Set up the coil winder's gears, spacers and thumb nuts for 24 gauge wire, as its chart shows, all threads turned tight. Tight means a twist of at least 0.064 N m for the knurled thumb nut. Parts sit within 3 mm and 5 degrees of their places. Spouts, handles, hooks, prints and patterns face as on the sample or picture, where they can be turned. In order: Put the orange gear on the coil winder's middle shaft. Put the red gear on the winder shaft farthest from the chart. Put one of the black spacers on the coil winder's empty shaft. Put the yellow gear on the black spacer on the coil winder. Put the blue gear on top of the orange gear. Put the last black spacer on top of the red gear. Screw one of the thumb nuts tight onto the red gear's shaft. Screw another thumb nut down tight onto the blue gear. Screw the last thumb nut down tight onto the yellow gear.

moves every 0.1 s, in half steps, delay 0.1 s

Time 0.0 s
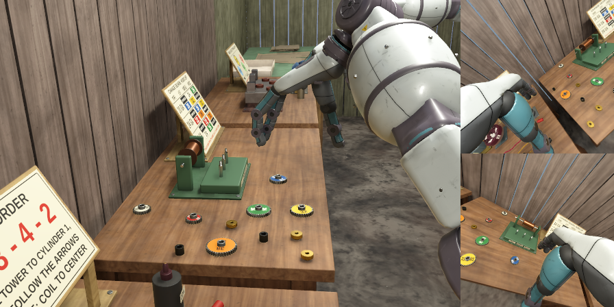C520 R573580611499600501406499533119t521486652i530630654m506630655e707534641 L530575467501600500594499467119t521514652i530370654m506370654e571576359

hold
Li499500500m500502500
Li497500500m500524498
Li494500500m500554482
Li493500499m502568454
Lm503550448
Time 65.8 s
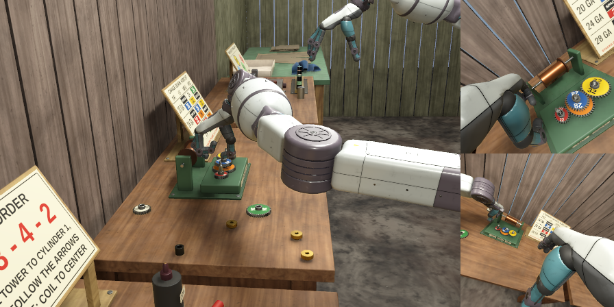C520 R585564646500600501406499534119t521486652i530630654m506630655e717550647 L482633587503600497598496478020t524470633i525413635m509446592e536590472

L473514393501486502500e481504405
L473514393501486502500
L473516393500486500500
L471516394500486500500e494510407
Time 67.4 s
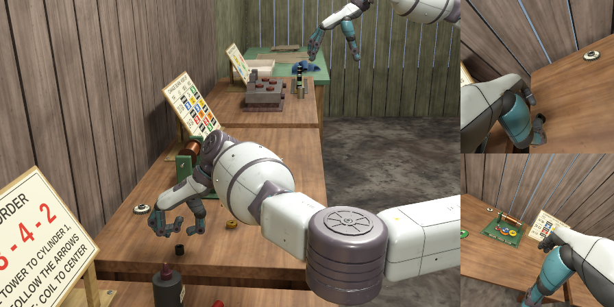C520 R585564646500600501406499534119t521486652i530630654m506630655e717549647 L462654507500600501600500509021t524471633i525413635m509446592e538602405

L499516498
hold
hold
hold
hold
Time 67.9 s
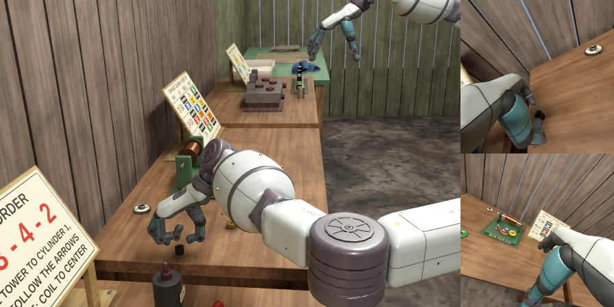C520 R585564646500600501406499534119t521486652i530630654m506630655e717549647 L462655507500600500600500509021t524471633i525413635m509446592e539603404

L500512500t500499500i500502500e500498500
L501524497t500495500i501505500
L501530496i501505500
L499526498i501505500
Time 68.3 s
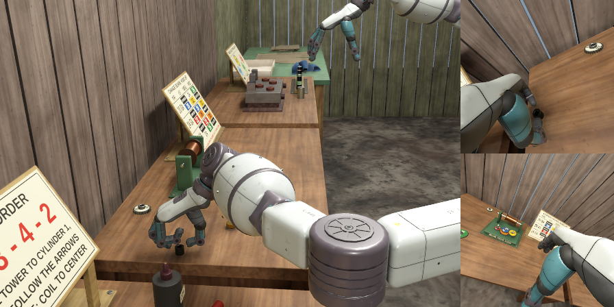C520 R585564646500600501406499534119t521486652i530630654m506630655e717549647 L463660506500600500600500509014t524467633i526418635m509446592e539604404

L500516500t500498500i501505500
Li500505500
Lt500498500i500505500
Lt500497500i500505500
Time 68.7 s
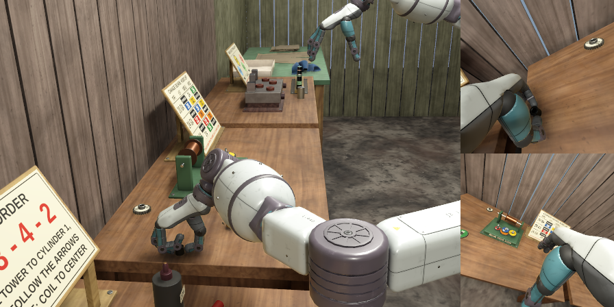C520 R585564646500600501406499534119t521486652i530630654m506630655e717549647 L463661506500600500600500509010t524465633i526423636m509446592e539605404

Lt500496500i501505500
Lt500499500i500502499
Lt500496498i501504497m500500497
Lt501493497i501507496m500501496
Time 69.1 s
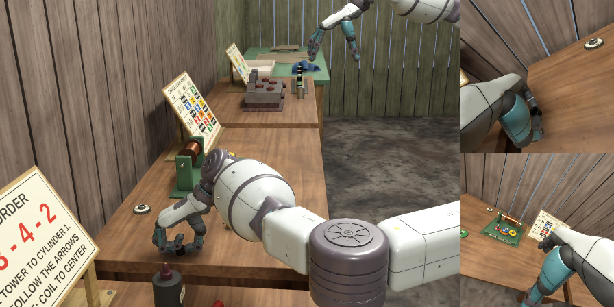C520 R585564646500600501406499534119t521486652i530630654m506630655e717549647 L463661506500600500600500509008t524464633i527425635m509446591e539605404

hold
Lt501491497i502508497m500500496
Lm500500496
Lm500500496
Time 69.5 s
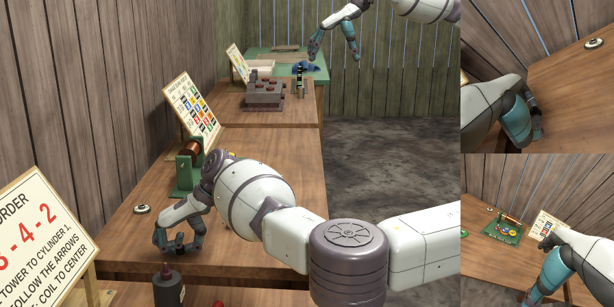C520 R585564646500600501406499534119t521486652i530630654m506630655e717549647 L463661506500600500600500509006t524462633i527425635m509446586e539605404

L500498500i501509496m500500496
L500490500
L501478502m500500496
L502458506
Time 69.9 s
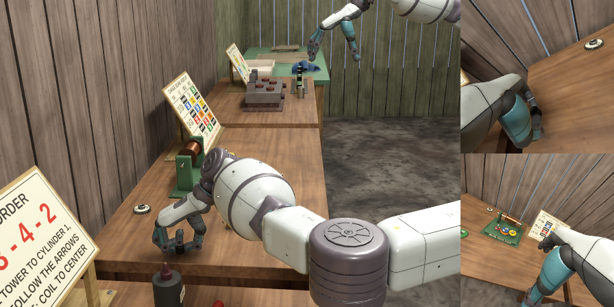C520 R585564646500600501406499534119t521486652i530630654m506630655e717549647 L463659506500600500600500509006t524462633i527426635m509446582e539604404

L504442513m500499497e496470512
L509430533500502500500e492464521
L514428556500504500500e487464542
L520440580500506500500m500499499e483472558
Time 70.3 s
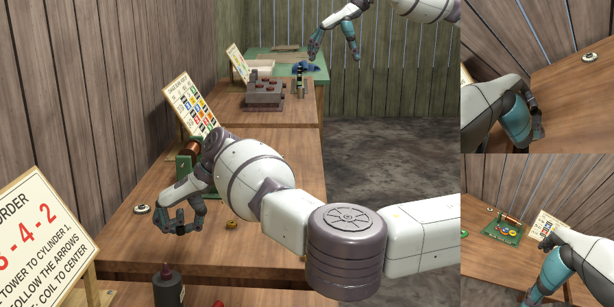C520 R585564646500600501406499534119t521486652i530630654m506630655e717549647 L464645513500600501600500508007t524462633i527426635m509445580e537598409

L523452596500506500500e482474573
L528472603498508501500e481484584
L527476607498508501500e485488587
L527486607500510500500e487490589
